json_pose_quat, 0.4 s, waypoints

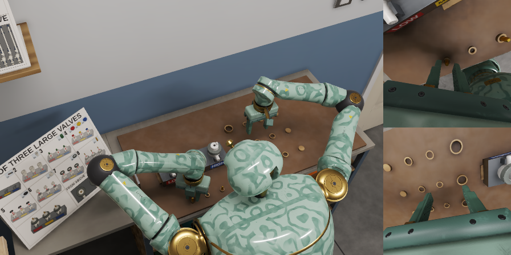R 474 -209 145, 1 1 -100, 3 100 1, 62. L 352 110 52, 0 0 -100, -62 -79 0, 25. Base. Camera -317 419 1348, 58 -26 -78, -40 -91 1
{"right": {"position": [0.474, -0.209, 0.145], "rotation": [0.004, 0.017, 1.000, 0.005], "gripper": 0.062}, "left": {"position": [0.352, 0.110, 0.052], "rotation": [0.000, -0.945, 0.326, 0.000], "gripper": 0.025}, "base": [0.000, 0.000, 0.000]}

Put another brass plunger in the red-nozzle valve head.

{"left": {"position": [0.353, 0.110, 0.046], "rotation": [0.001, -0.945, 0.326, -0.001]}}
